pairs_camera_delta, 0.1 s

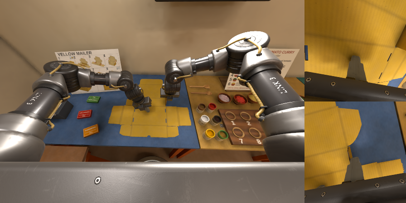R 110 -26 700, 6 27 96, 100 1 -6, 0. L -30 62 707, 35 55 76, 94 -18 -30, 0. Base. Head 0 54. Camera 626, 0 -58 -81

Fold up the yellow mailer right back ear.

R: position x=-25 y=+4 z=+9 rotation rx=+0.0 ry=-0.1 rz=+0.0 grip=+1 | L: position x=-1 y=+6 z=+7 rotation rx=-0.4 ry=-0.3 rz=+0.2 | base forward=+0 left=+0 turn_left=+0.0
